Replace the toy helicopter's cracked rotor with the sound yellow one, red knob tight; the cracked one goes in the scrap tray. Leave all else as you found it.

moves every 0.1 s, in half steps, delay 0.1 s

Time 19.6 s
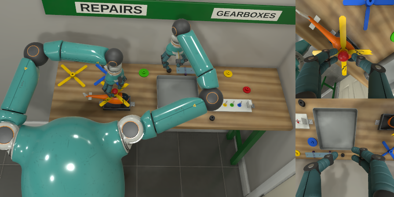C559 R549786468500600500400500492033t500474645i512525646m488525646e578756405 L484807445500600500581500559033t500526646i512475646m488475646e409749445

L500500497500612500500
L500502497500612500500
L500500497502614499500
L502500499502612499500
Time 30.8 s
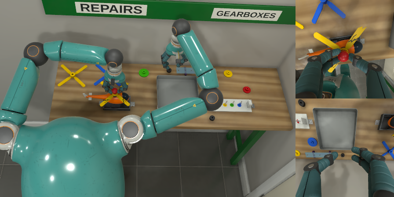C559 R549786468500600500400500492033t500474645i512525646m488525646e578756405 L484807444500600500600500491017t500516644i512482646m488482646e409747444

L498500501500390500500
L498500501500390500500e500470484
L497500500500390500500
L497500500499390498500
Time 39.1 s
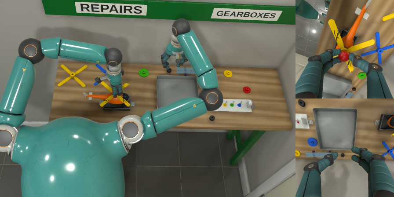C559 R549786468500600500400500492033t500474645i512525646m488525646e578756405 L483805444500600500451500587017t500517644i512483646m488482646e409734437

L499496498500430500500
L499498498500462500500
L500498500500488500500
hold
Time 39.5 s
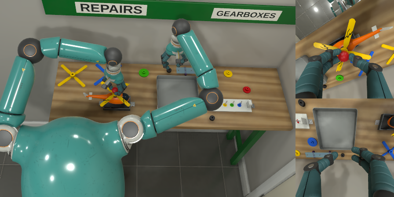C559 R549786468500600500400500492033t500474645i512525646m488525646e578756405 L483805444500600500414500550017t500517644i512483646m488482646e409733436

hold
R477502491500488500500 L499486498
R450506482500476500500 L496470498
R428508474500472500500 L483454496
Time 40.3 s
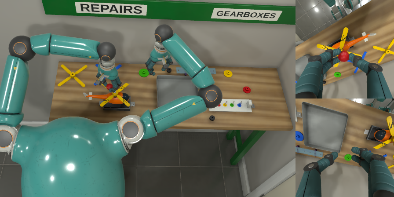C559 R530789461500600501405501468033t500474645i512525646m488525646e576754408 L475794441500600500413500550017t500517644i512483646m488482646e400730436

R408510465498472501500 L395498466
R409510467498474501500 L395502466
R409510467498474501500 L394502467
R408512468498472501500 L394500467
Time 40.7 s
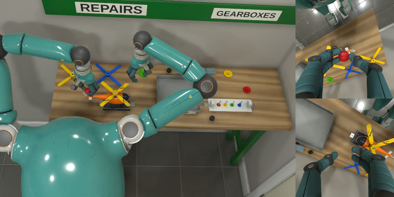C559 R509791453500600500414500449033t500474645i512525646m488525646e571749416 L451793433500600500413500550017t500517644i512483646m488482646e377727434

R410516468500472500500 L394500467
R420526470500474500500 L394500467
R433536476498476501500e458484540 L399500467e397530461
R457540484500482503500 L413500471e414534463
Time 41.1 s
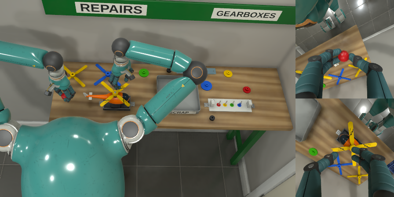C559 R490795446501600500427501432033t500474645i512525646m488525646e561744428 L428793426501600500413500550017t500517644i512483646m488482646e353729426

R479538491500490503500 L429500478
R495524497 L463500487
hold
R501500502500500500500 L501500502
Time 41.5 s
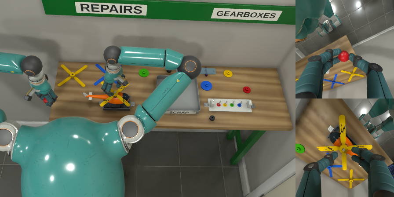C559 R484802444500600500433500426033t500474645i512525646m488525646e557744432 L413793420501600500413501550017t500517644i512483646m488482646e338735419

hold
hold
hold
hold
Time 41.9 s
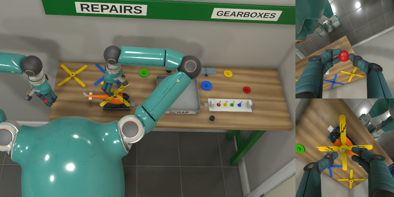C559 R484802444500600500433500426033t500474645i512525646m488525646e557744432 L413793421500600500413500550017t500517644i512483646m488482646e338735419

R504514502 Lm500523490
R507526502
R504528499500502500500
R500520500
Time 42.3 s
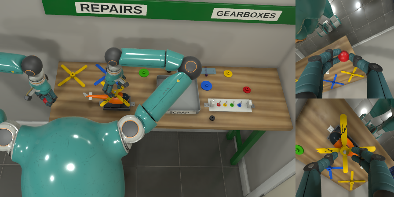C559 R485806444500600500433500426033t500474645i512525646m488525646e557745432 L413793421500600500413500550017t500517644i512483646m488482646e338735419

R500516500
R500512500
R500506500
hold
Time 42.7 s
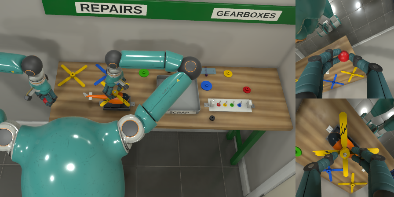C559 R484809444500600500432500427033t500474645i512525646m488525646e557746433 L413793421500600500413500550017t500517644i512483646m488482646e338735419

hold
Rt500505500i500495500m500495500
hold
Ri500495500
Rt500505500i500495500m500495500
Ri500495500m500495500
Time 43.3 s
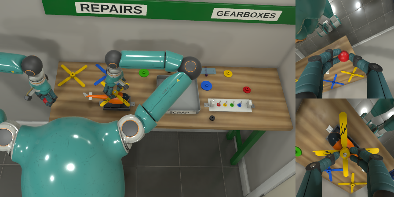C559 R484809444500600500432500427024t500479645i512520646m488520646e557746433 L413793421500600500413500550017t500517644i512483646m488482646e338735419

R500500500t500505500i500495500m500495500
Rt500499500i500499500m500495500
Rt500503499i500498499m500499499
Rt500507497i500495498m500496498
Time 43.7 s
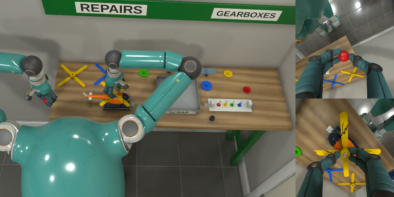C559 R484809444500600500432500427020t500480646i512517647m488516647e557746433 L413793421500600500413500550017t500517644i512483646m488482646e338735419

Rt500512495i500493497m500494497
Ri500492498m500493498
Rm500493498
Rt500510497
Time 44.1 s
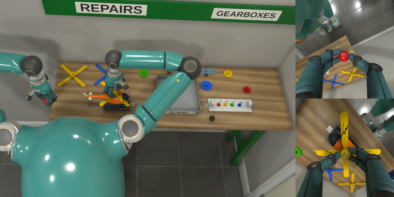C559 R484809444500600500432500427017t500482645i512517647m488516646e557746433 L413793421500600500413500550017t500517644i512483646m488482646e338735419

Ri500492497
R500496500
R500492500
R500484500
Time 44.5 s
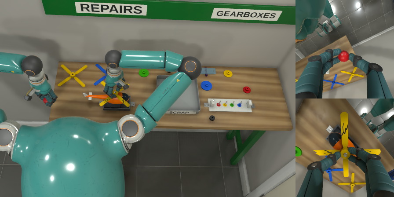C559 R484808444500600500432500427017t500482645i512517647m488516646e557746433 L413793421500600500413500550017t500517644i512483646m488482646e338735419

R500478500
R500472500
R500466500
R500472500
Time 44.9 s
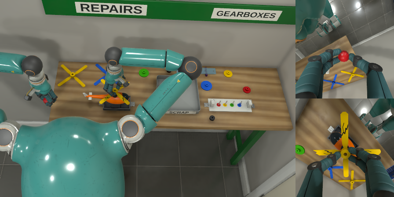C559 R485803444500600500432500427017t500482645i512517647m488516646e557745432 L413793421500600500413500550017t500517644i512483646m488482646e338735419

R500486500
hold
hold
R525496505e520502478
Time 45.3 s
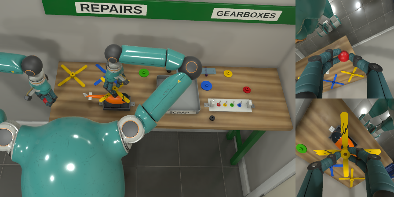C559 R485800444500600500432500427017t500482645i512517646m488516646e557744432 L413793421500600500413500550017t500517644i512483646m488482646e338735419

R554494512
R575494515
R589496519502500499500
R598498520
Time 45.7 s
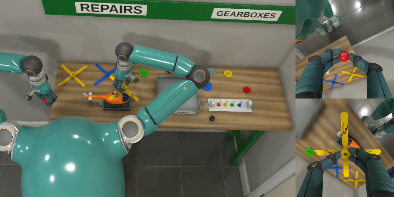C559 R497799447500600500432500427017t500482645i512517646m488516646e565747424 L413793421500600500413500550017t500517644i512483646m488482646e338735419

R598500520
R598500520
R598500520
R599500521502500496500
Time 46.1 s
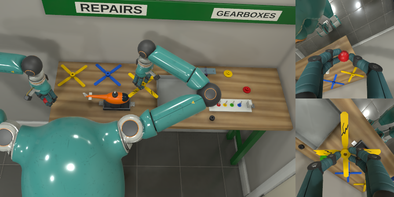C559 R519799451500600500432500427017t500482645i512517646m488516646e576755409 L413793421500600500413500550017t500517644i512483646m488482646e338735419

R599498521
R598500520
R598504520502500499500
R593518521503500497500e510520468
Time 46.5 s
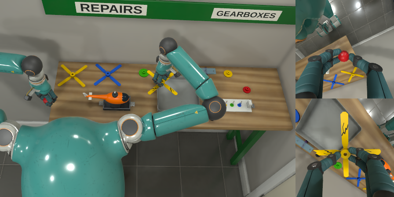C559 R541799455501600501432502427017t500482645i512517646m488516646e580760398 L413793421500600500413500550017t500517644i512483646m488482646e338735419

R585538517
R563560512
R541574508
R519566505
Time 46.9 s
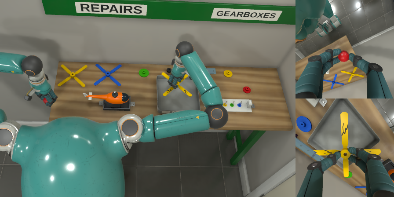C559 R558809459502600501432502427017t500482645i512517646m488516646e582763390 L413793421500600500413500550017t500517644i512483646m488482646e338735419

R507550502502500499500
R500528500
hold
hold
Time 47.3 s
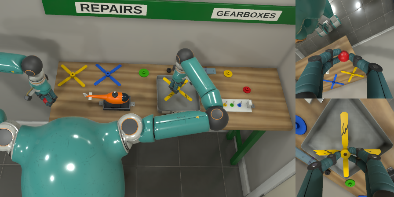C559 R559819459503600502432503427017t500482645i512517646m488516646e583764389 L413793421500600500413500550017t500517644i512483646m488482646e338735419

hold
R500522500
R500546500
R500550500
R500540500 Lt500475488i500521491
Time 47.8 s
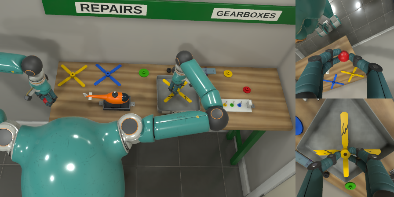C559 R559823459503600502432503427017t500482645i512517646m488516646e583764388 L413793421500600500413500550017t500517644i512483646m488482646e338735419

R499528498
R499520498
R500510500
hold
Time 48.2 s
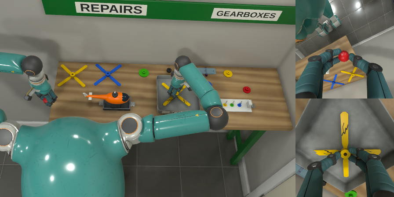C559 R559830459503600502432503427017t500482645i512517646m488516646e583764389 L413793421500600500413500550017t500517644i512484646m488483646e338735419

hold
Rt500505499i500496499m500496499
R500498500t500499500i500499500m500499500
R501496502t500498500i500501500m500502500
R501494502t500498500i500503500m500503500
R500490500t500497500i500504500m500504500
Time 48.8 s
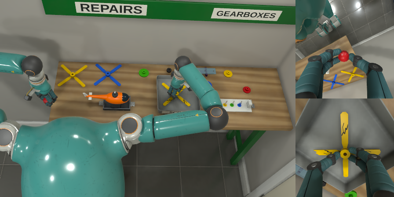C559 R559830459503600502432503427020t500480646i512517647m488517647e583764389 L413793421500600500413500550017t500517644i512484646m488483646e338735419

R500484500t500494500i500507500m500507500
R500468500t500495500
R498448501e502506499
R494422502m500502500e501504504
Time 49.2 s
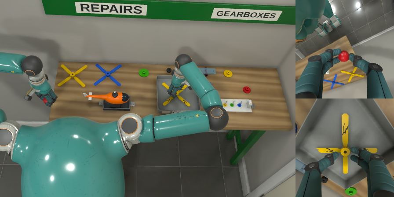C559 R559826459503600502432504427031t500475646i512523647m488523647e583763388 L413793421500600500413500550017t500517644i512484646m488483646e338735419

R486406502e497496515
R457406508
R427420512
R400448518
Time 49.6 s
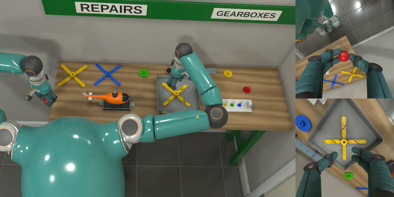C559 R555807460503600502432503427034t500474646i512525647m488525647e582763392 L413793420500600500413500550017t500517644i512484646m488483646e338735419

R386478520
R379494521
R379500521498502501500e460466583
R379502521 L500500500502500499500
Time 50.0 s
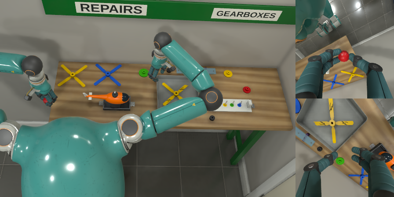C559 R531800464503600502432504427034t500474646i512525647m488525647e577757409 L413793421500600500413500550017t500517644i512484646m488483646e338735419

R379500521
R379502521
R380500522500502503500e425470579
R382500521e418472574
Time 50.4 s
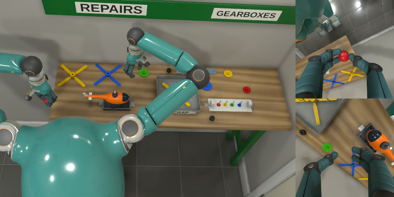C559 R504800469503600502431503427034t500474646i512525647m488525647e564750428 L413793421500600500413500550017t500517644i512484646m488483646e338735419

R379500521e412476569
R379502521500500503500e405482564
R382500521e401486557
R380500522e396490551
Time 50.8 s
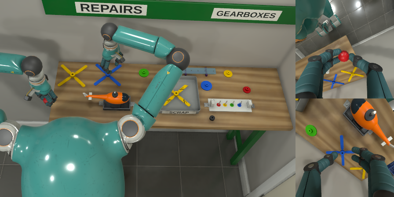C559 R477800474502600501431502428034t500474646i512525647m488525647e544744444 L413793421500600500413500550017t500517644i512484646m488483646e338735419

R380502522e394494542
R379502521500502503500e391500535
R379506521e387504527
R389528520e393516522
